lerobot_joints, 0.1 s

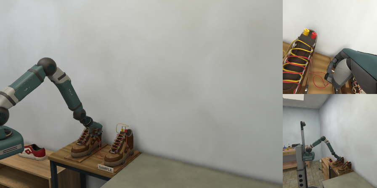R joints 4 48 106 -16 13, 657 -15 129, 9 13 -99, 97 -24 6, 0, tips 17 38 106, 19 51 108, 7 44 65. Torso joints 750. Camera -510 -1370 876, 74 62 -25, 64 -77 0
{"j1.pos": 3.6, "j2.pos": 48.5, "j3.pos": 106.1, "j4.pos": -15.8, "j5.pos": 12.8, "grip.pos": 0, "thumb_x.pos": 17.3, "thumb_y.pos": 38.3, "thumb_z.pos": 106.3, "index_x.pos": 19.1, "index_y.pos": 51.3, "index_z.pos": 108.1, "middle_x.pos": 6.5, "middle_y.pos": 44.2, "middle_z.pos": 64.6, "t1.pos": 749.7}

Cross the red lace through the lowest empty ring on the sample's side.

{"j1.pos": 4.4, "j2.pos": 52.0, "j3.pos": 108.9, "j4.pos": -19.6, "j5.pos": 6.6, "grip.pos": 0, "thumb_x.pos": 17.7, "thumb_y.pos": 42.0, "thumb_z.pos": 104.2, "index_x.pos": 20.0, "index_y.pos": 48.1, "index_z.pos": 105.6, "middle_x.pos": 6.5, "middle_y.pos": 44.2, "middle_z.pos": 64.5, "t1.pos": 749.7}
